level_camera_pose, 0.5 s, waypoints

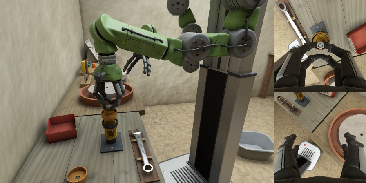R -9 241 937, -29 82 -49, -78 9 62, 126, tips 18 -74 147, 18 74 147, -18 74 147, -18 -74 147. L -100 265 575, 1 100 0, -97 1 25, 15, tips 19 15 146, 18 -16 147, -18 -5 143, -18 6 143. Base. Camera 425, 0 36 93, 100 1 0
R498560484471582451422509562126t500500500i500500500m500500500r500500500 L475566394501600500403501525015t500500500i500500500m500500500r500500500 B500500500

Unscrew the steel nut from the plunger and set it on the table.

L470566392500600500436500423000t500486494i500523488m500513494r500487494
